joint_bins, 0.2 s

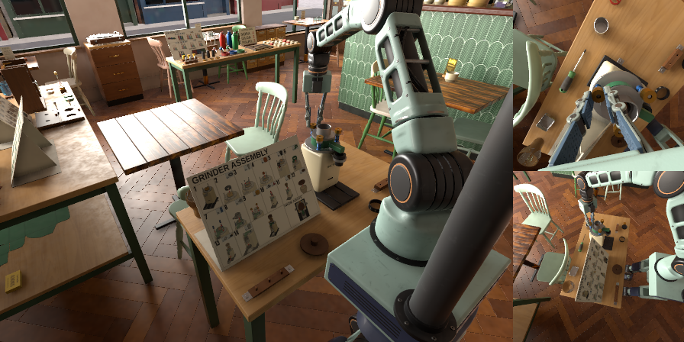R joints 31 42 9 73 -7 65 22, 568 -260 266, 0 -1 -100, -69 -73 1, 23. Torso joints 422. Base. Camera -136 486 734, 68 -46 -57, -58 -82 -3

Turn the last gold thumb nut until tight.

132 128 135 129 122 128 97 61 128 128 128 128
